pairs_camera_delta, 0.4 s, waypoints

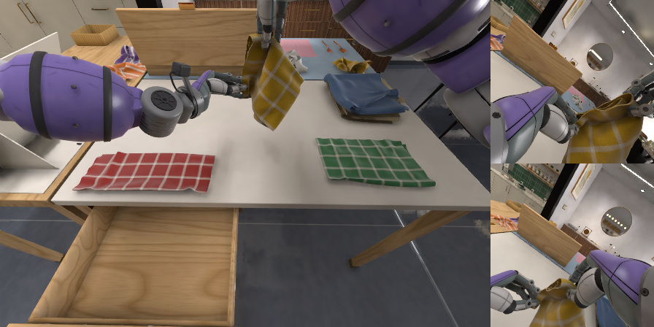R 39 -250 389, -3 42 91, -5 -91 42, 1, tips 14 42 122, 21 57 125, 4 57 125, -13 53 121. L -7 -192 473, 91 -8 40, 32 72 -61, 0, tips 16 -43 122, 21 -56 126, 4 -54 124, -13 -51 122. Base. Head 0 50. Camera 1253, 0 -64 -77

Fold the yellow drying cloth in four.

R: position x=-19 y=-9 z=-10 rotation rx=-0.3 ry=-2.9 rz=+1.1 grip=-1 thumb thumb_x=+2 thumb_y=+11 thumb_z=-4 index index_x=-1 index_y=-11 index_z=-4 middle middle_x=+0 middle_y=-4 middle_z=-2 ring ring_x=+0 ring_y=+0 ring_z=+1 | L: position x=-40 y=-18 z=-34 rotation rx=+0.0 ry=+5.3 rz=+6.7 thumb thumb_x=+1 thumb_y=-14 thumb_z=-6 index index_x=-1 index_y=+12 index_z=-4 middle middle_x=+0 middle_y=+4 middle_z=-2 ring ring_x=+0 ring_y=+0 ring_z=+0 | head pan=+0.1 tilt=-0.2
